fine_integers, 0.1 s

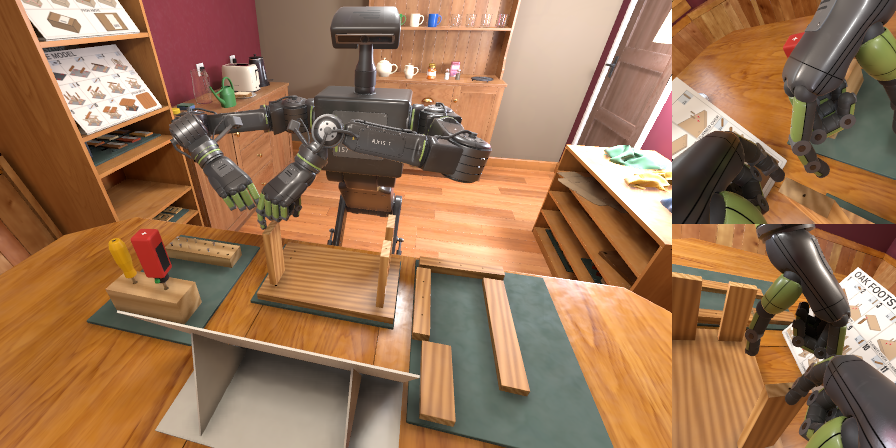R 448 -192 995, -17 25 -95, 59 80 11, 45, tips 15 6 121, 15 89 123, 7 43 74, -10 40 66, -21 39 59. L 482 -111 998, -8 -14 -99, -80 60 -2, 46, tips 15 -5 125, 15 -88 126, 6 -43 74, -10 -41 66, -21 -39 59. Base. Camera 1055 164 1397, -81 -20 -56, -24 97 0
44776,-19214,99490,-8762,-27537,-2747,4538,1482,556,12141,1457,8865,12256,660,4324,7385,-1008,4017,6575,-2144,3874,5937,48179,-11077,99838,13352,-26940,1352,4598,1511,-474,12461,1483,-8836,12559,621,-4309,7375,-992,-4052,6570,-2091,-3943,5946,0,0,0

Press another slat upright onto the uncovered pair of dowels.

44774,-18295,99282,-8772,-27546,-2771,4562,1488,563,12101,1455,8860,12259,658,4325,7396,-1014,4006,6542,-2092,3863,5935,48036,-10599,99767,11245,-27221,1924,4633,1507,-485,12463,1496,-8853,12563,623,-4325,7347,-994,-4044,6529,-2135,-3943,5889,-10,-6,-3
